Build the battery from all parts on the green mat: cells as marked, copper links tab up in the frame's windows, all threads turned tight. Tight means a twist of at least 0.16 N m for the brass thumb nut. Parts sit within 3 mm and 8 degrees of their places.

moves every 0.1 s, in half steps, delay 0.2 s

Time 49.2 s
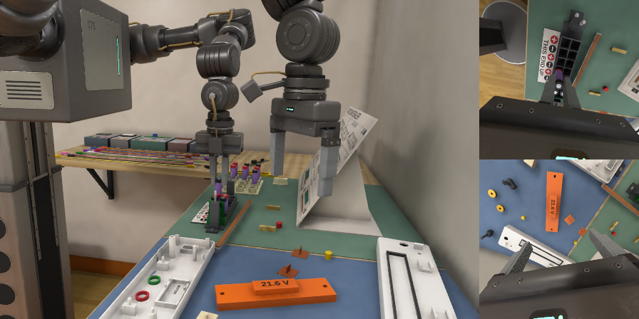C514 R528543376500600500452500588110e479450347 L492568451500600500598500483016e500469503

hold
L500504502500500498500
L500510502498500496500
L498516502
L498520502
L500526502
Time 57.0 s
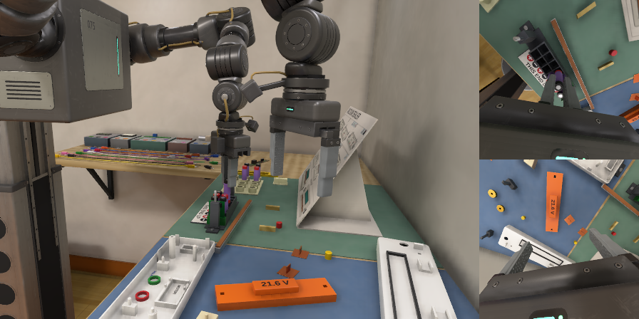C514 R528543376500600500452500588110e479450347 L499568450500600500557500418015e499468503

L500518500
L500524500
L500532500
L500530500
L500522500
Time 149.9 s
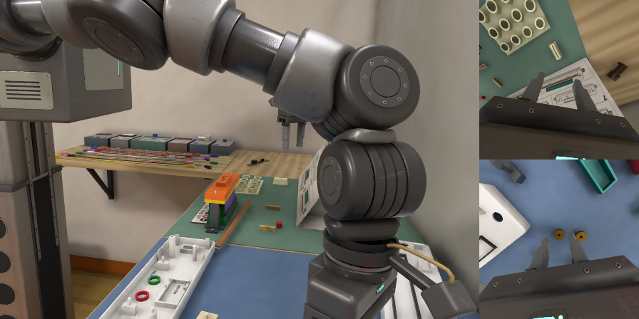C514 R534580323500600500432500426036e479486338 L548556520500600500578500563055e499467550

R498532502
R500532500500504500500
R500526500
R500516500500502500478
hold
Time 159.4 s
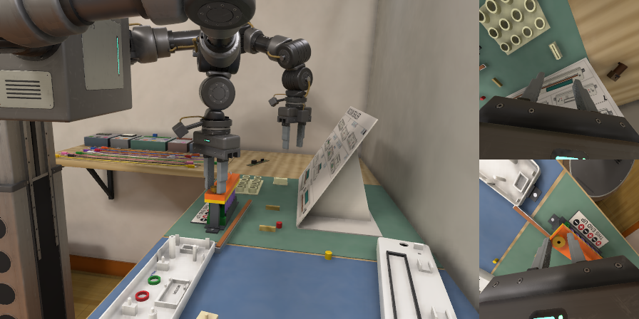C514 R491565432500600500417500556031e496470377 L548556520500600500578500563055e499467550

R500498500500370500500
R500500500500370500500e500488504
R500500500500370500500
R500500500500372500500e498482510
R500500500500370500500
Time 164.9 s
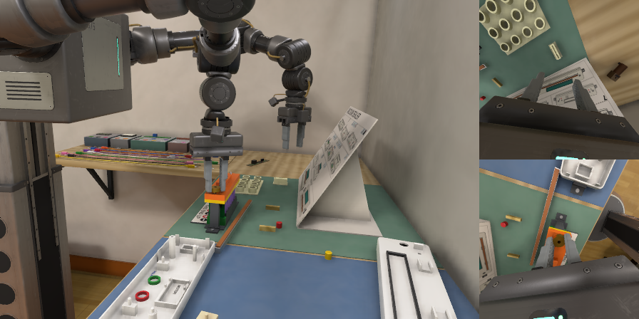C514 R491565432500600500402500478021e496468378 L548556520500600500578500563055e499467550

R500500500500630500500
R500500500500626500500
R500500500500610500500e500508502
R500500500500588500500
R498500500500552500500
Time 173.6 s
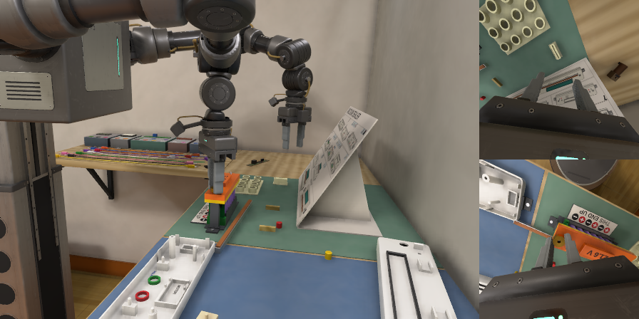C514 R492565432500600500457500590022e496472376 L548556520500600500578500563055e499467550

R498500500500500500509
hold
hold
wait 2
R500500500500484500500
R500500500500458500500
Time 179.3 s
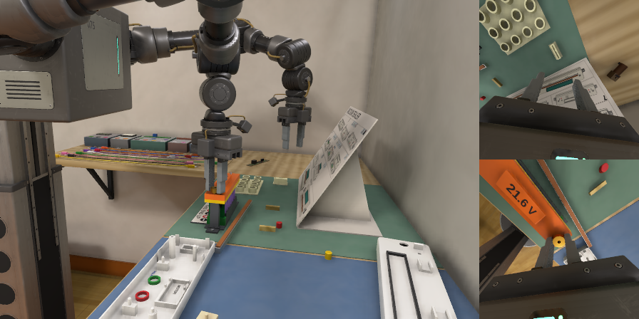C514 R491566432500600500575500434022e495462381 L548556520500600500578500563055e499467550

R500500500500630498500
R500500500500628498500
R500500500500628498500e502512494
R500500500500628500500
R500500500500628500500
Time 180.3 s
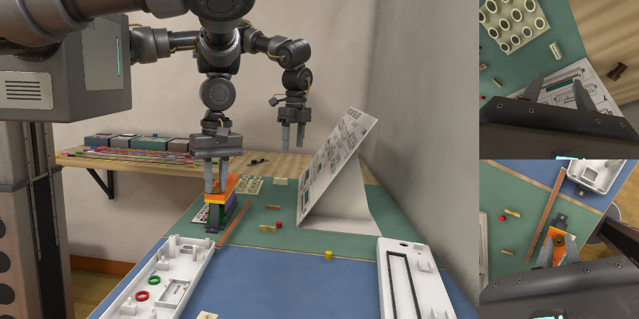C514 R491566432500600500406500467022e496467378 L548556520500600500578500563055e499467550

R500500500500628500500
R500500500500628500500
R500500500500620500500
R500500500500600500500
R500500500500572500500e500502502
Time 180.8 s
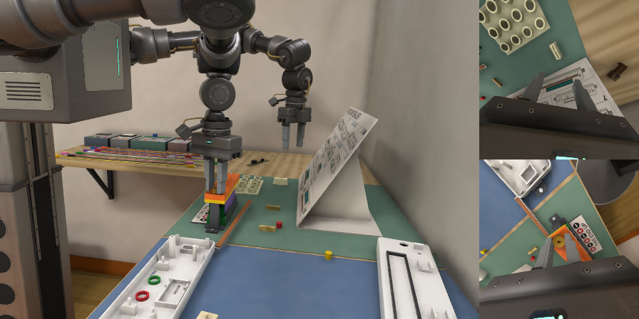C514 R491566432500600500424500565022e496471377 L548556520500600500578500563055e499467550

R500500500500538500500
hold
hold
hold
R500500500500500500510
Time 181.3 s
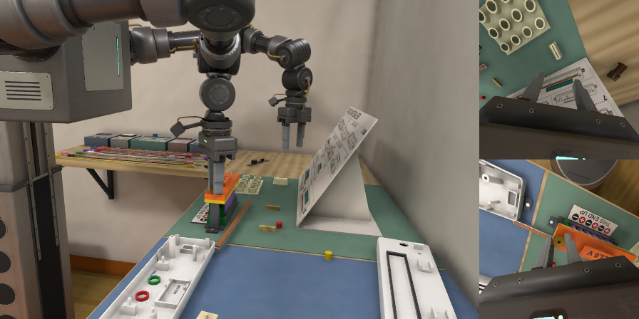C514 R491566432500600500457500590022e496472377 L548556520500600500578500563055e499467550

R500500500500500500509
hold
hold
R498500500500484500500
R498500500500458500500
R498500500500424500500
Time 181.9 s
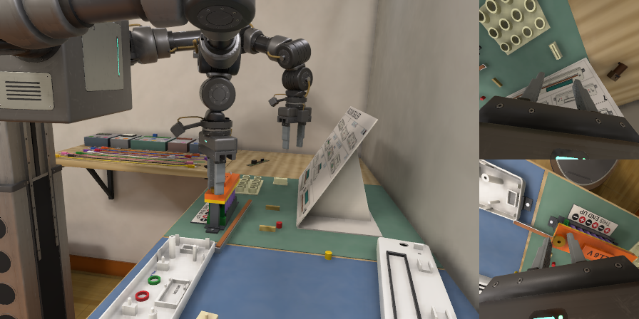C514 R492566432500600500454500589031e496472377 L548556520500600500578500563055e499467550

R500500500500396500500
R500500500500378500500e500486504
R500498500500370500500
R500498500500370500500
R500500500500370500500e498486508
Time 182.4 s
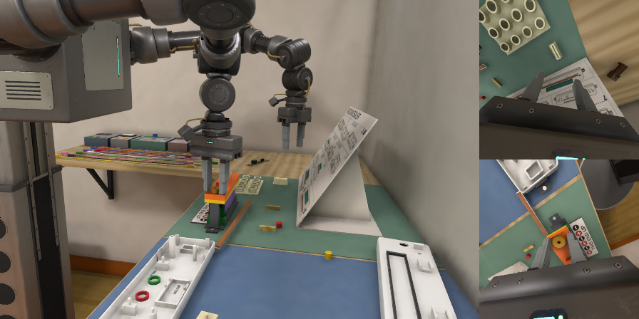C514 R491566432500600500408500538031e496471377 L548556520500600500578500563055e499467550

R500500500500370500500
R500500500500370498500
R500498500500370498500
R500500500500370500500e498482510
R500500500500370500500
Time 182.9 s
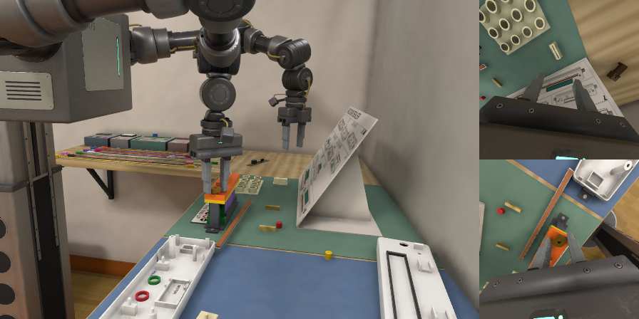C514 R491566432500600500428500431031e496467379 L548556520500600500578500563055e499467550

R500500500500370500500
R498498500500370500500
R498500498500370500500
R500500498500370500500e498484508
R500500500500370500500
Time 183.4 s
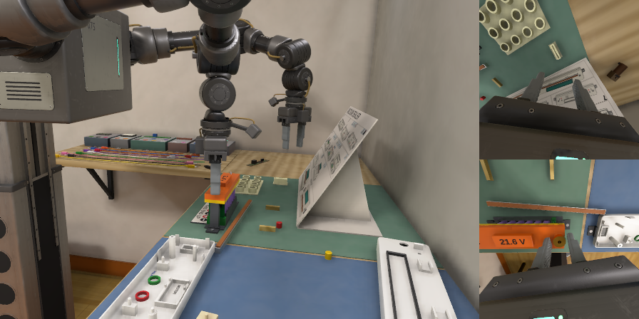C514 R491566432500600500525500403031e495464380 L548556520500600500578500563055e499467550

R500498502500370500500
R498500502500370500500
R500500500500370500500e498484508
R500500498500370500500
R500498498500370500500
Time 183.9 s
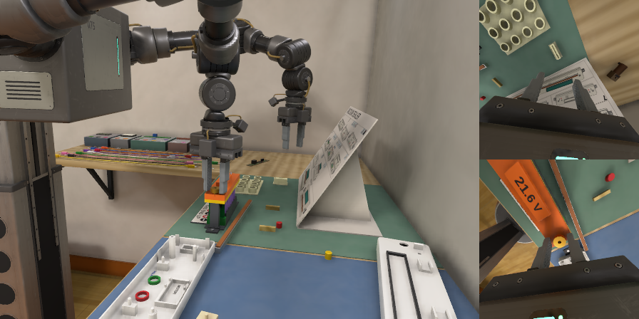C514 R491566432500600500597500474031e495461382 L548556520500600500578500563055e499467550

R500500500500370500500
R500500500500370500500e496484510
R500500500500370500500
R500498500500378500500
R500498500500398500500
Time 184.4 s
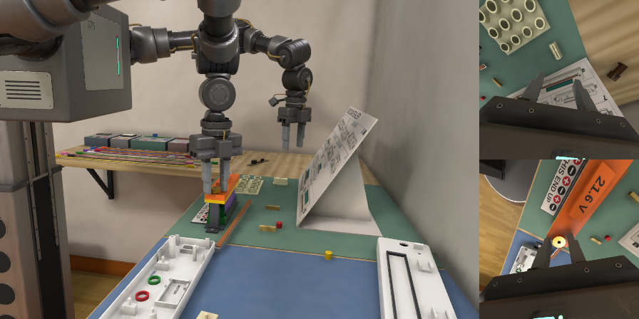C514 R491566432500600500577500564031e495458384 L548556520500600500578500563055e499467550

R500500500500426500500
R500500500500456500500
R500500500500478500483
R500500500
R500500500500498500500
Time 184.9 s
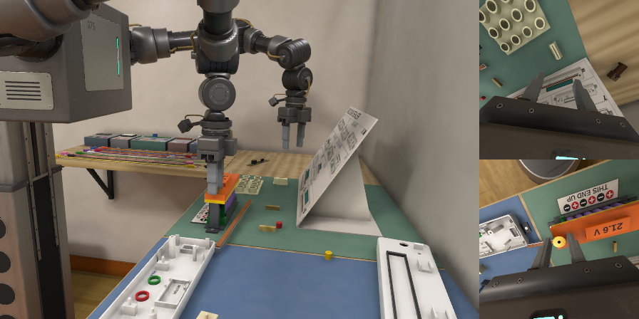C514 R491566432500600500521500598031e494456385 L548556520500600500578500563055e499467550

hold
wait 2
R500500500500514500500
R500500500500542500500e500500502
R500500500500574500500
R500500500500602500500
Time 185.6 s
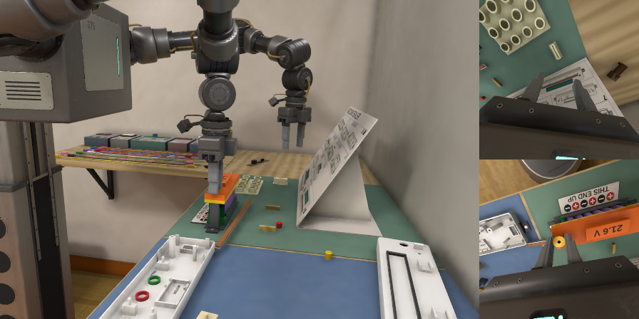C514 R491566432500600500525500597022e494456385 L548556520500600500578500563055e499467550

R500500500500618500500
R500500500500626500500e502510494
R500500500500628500500
R500500500500628500500
R500500500500626500500
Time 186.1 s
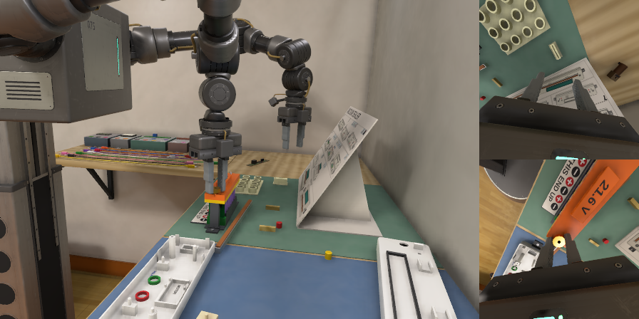C514 R491566432500600500585500552022e495458384 L548556520500600500578500563055e499467550

R500500500500626500500e502510494
R500500500500626500500
R500500500500628500500
R500500500500628500500
R500500500500628500500e502512494
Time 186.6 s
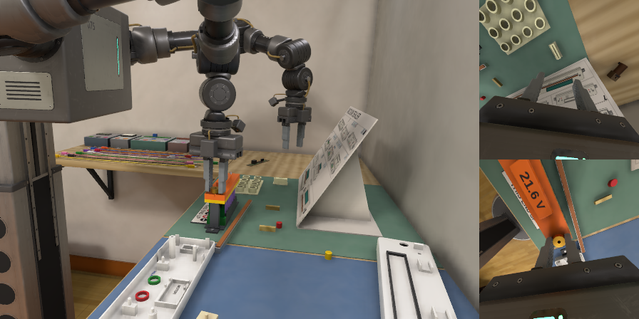C514 R491566432500600500589500454022e495461382 L548556520500600500578500563055e499467550

R500500500500620500500
R500500500500600500500
R500500500500572500500
R500500500500540500500
hold
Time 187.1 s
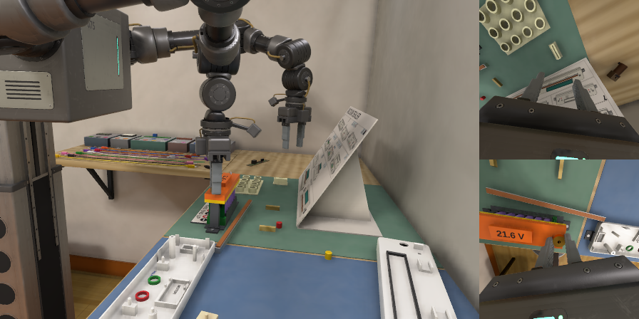C514 R491566432500600500508500400022e496464380 L548556520500600500578500563055e499467550

hold
R498500500500502500490
R498500500500502500510
R498500500500502500509
hold
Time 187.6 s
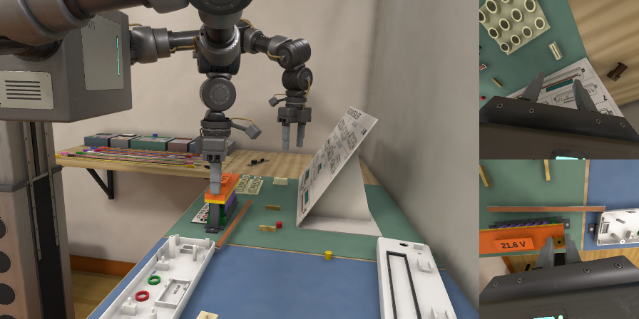C514 R492566432500600500497500400021e496465380 L548556520500600500578500563055e499467550

hold
R500498500
R502484496
R505472486
R512470453500498500500
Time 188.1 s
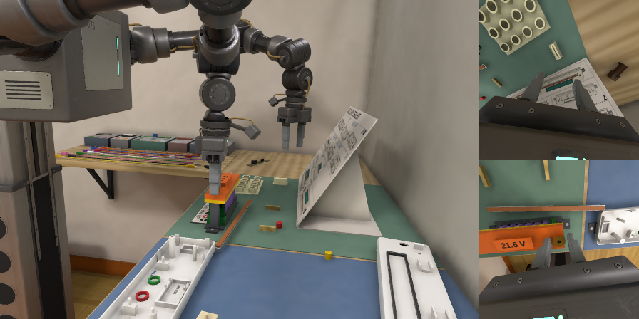C514 R491565431500600500496500400031e495464379 L548556520500600500578500563055e499467550

R521480421500498500505e477478423
R530490393500496500500e468486399
R533496383500496500500e460488392
R535498379500496500500
R533500381500496500500
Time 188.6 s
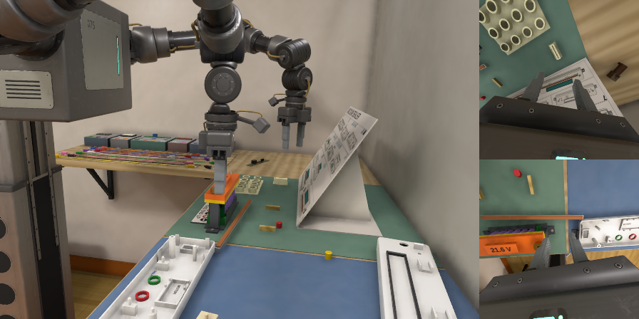C514 R496561416500600500498500400036e492460367 L548556520500600500578500563055e499466550

R533500381498496500500
R533500381498496500500
R533500381500496500500
R533500381500496498500e447516424
R533500381500496498500e447518430
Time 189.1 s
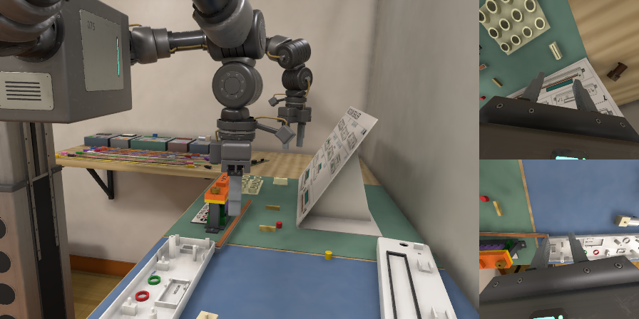C514 R504561388499600500501500400036e480460344 L548556520500600500578500563055e499467550

R533500383498496500500e456514446
R533500383498496500500e460506458
R535498381498496500500e464514461
R533498383500496500500e469522465
R533500381500496500500e477518475
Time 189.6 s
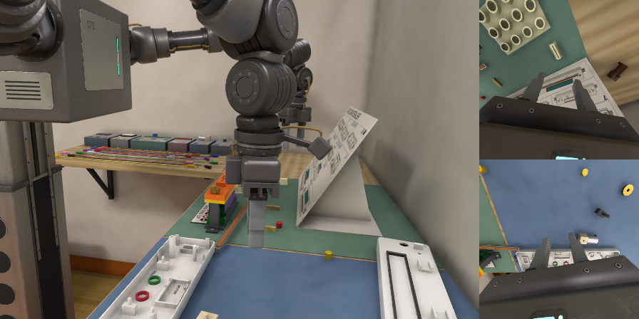C514 R512561360500600500505500400036e469463329 L548556520500600500578500563055e499467550

R533504383500496498500
R533510383498496498500
R532526389498494500500e506532500
R530546399e516548505
R523570421e522564509
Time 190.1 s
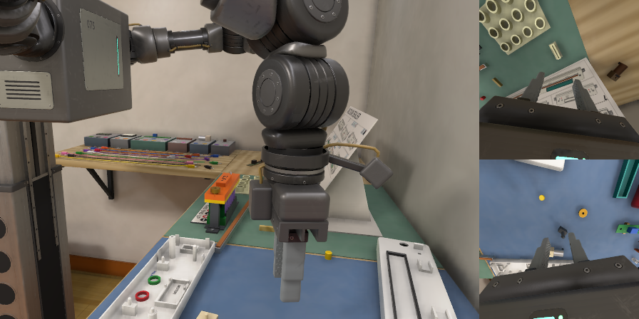C514 R520562332500600500508500400036e464467324 L548556520500600500578500563055e499467550

R516584445e525566515
R509576474498498498500e516554511
R504554490e508538508
R502528500
R500512502500500500500
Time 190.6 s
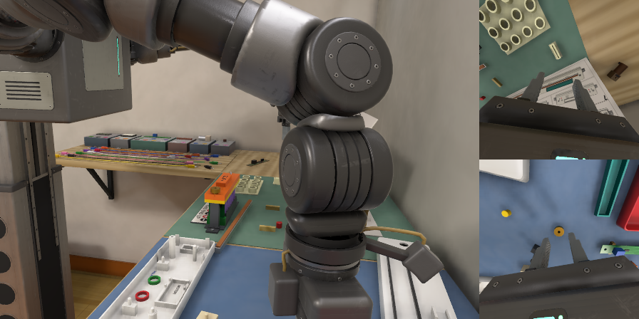C514 R524579318500600500510500401036e469482327 L548556520500600500578500563055e499467550

hold
R500498500
hold
hold
hold
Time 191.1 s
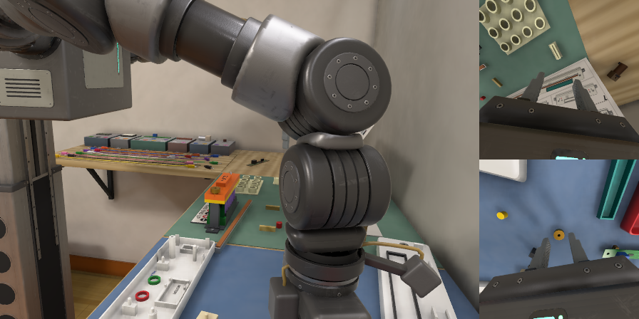C514 R524580318500600500510500401036e470483327 L548556520500600500578500563055e499466550

hold
hold
R498510500500498500500
R498522502
R498532502500496500500
R500534502500496500500
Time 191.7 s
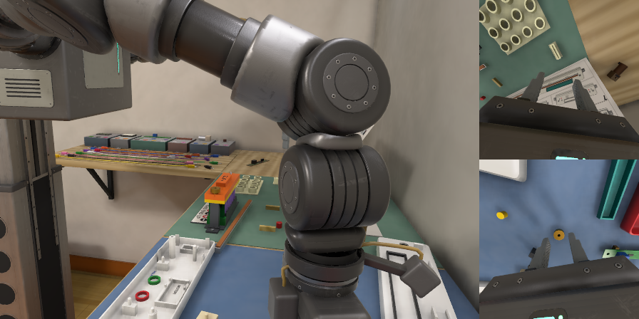C514 R524582318500600500511500401036e470484327 L548556520500600500578500563055e499466550

R500526500
R500516500500498500478
hold
R498502502
hold
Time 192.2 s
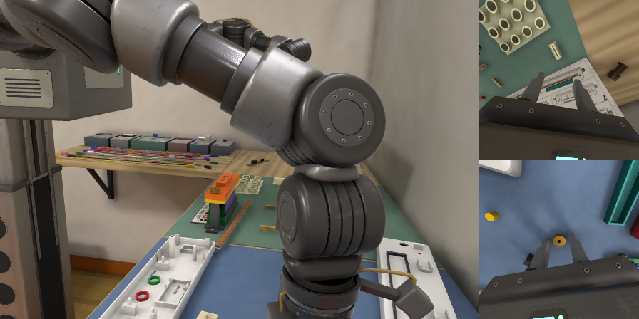C514 R524587318500600500513500401036e471487329 L548556520500600500578500563055e499466550

R500500500
hold
hold
hold
hold
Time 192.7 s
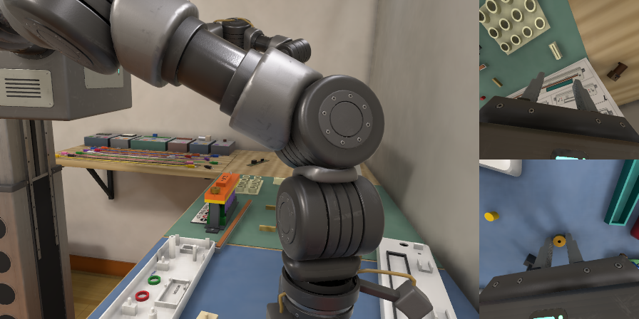C514 R524587318500600500513500401022e471488329 L548556520500600500578500563055e499466550

hold
R500482500
R500458502
R498424508500496498500
R495402520500490500500
R490394544500478500500
R489404570500466502500
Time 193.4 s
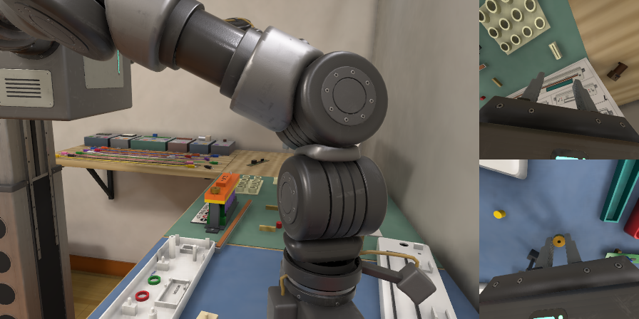C514 R524578319501600500515500401022e468480325 L548556520500600500578500563055e499466550

R484428595500452502500
R483454615500444502500
R479480625500438502500
R481492629500436502500e523482523
R481498629502436500500e529482531
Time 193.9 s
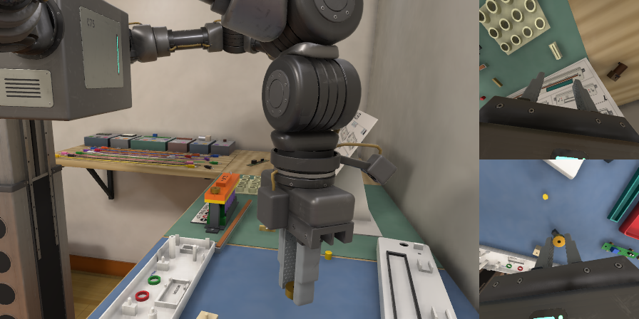C514 R521561335500600500542499409022e465470324 L548556520500600500578500563055e499466550

R479500629502436500500
R479500627502436500500
R479500629500436502500
R479500629500436502500
R479500629500436502500
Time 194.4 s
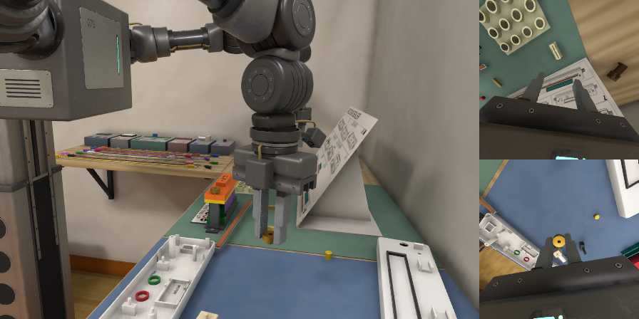C514 R516560368501600500585499447022e474466334 L548556520500600500578500563055e499466550

R479500629502436500500e551488576
R479500627502436500500
R479500627502436500500
R479498627500436500500
R481500629500438500500
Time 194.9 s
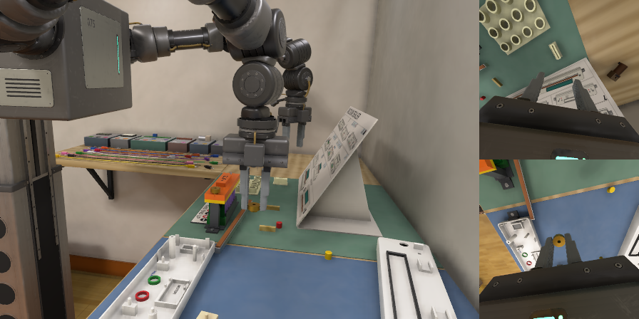C514 R511560398500600500600500497022e486464352 L548556520500600500578500563055e499466550

R481500627500438500500
R479500627502436500500
R479498627502436500500e525492615
R479498629500436500500
R479498627500438500500
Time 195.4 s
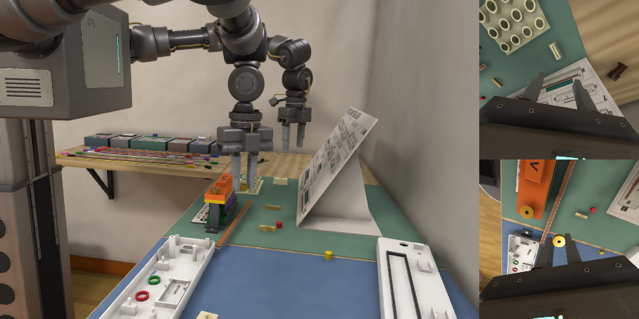C514 R507560425500600500591500542022e494463372 L548556520500600500578500563055e499466550

R479500629500436500500
R479502627500436500500
R481504619500440500500
R482506611502444500500
R487510585502458500500
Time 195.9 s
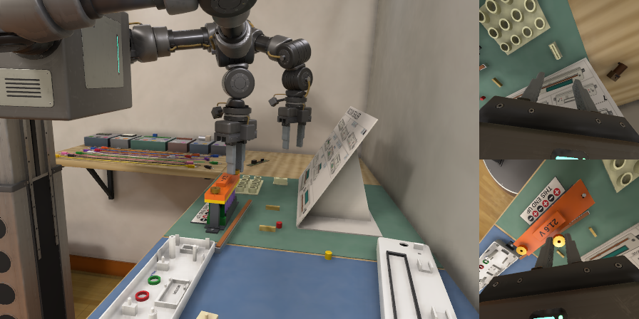C514 R501560458500600499553501585022e496462407 L548556520500600500578500563055e499466550

R490512556502472500500
R495510526500486500500
hold
hold
hold
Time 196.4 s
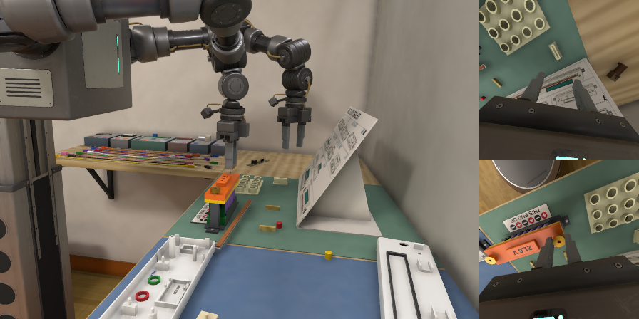C514 R499562474500600500528500596022e494464420 L548556520500600500578500563055e499466550

hold
R502504498
R502510498
R502512498
R500510498502504498500
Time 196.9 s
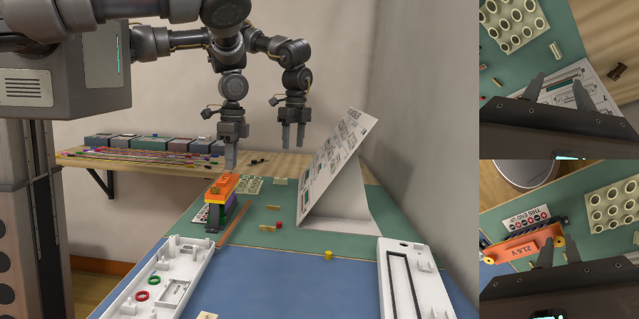C514 R499563473500600500528500596022e494464420 L548556520500600500578500563055e499466550

R500506498502528498500
R500504498500558498500
R500500498500594500500
R500500498500616500500
R500500498500630500500
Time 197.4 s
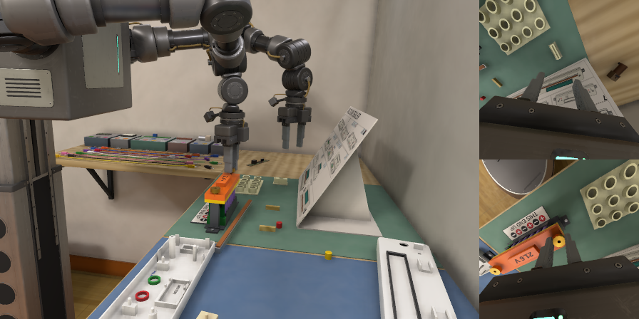C514 R499565473501600501557499582022e495468418 L548556520500600500578500563055e499466550

R500500498500632500500e502516498
R500500498500634500500e500510502
R500500498500632500500e500498500
R500500498500632500500e500498500
R500500498500632500500e500496500
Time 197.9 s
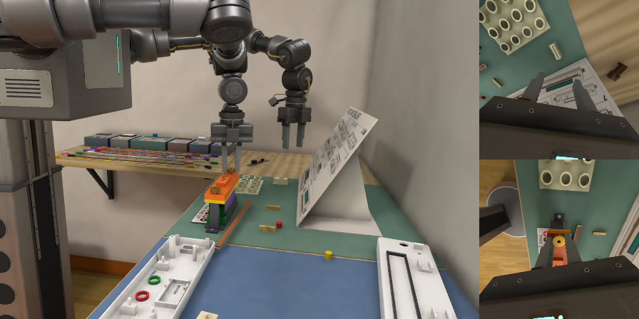C514 R499565473501600500600499501022e495472418 L548556520500600500578500563055e499466550

R500500498500632500500e500500500
R500500498500632500500e500496500
R500500498500630500500e500500500
R500500498500632500500e500498500
R500500498500632500500e502506496
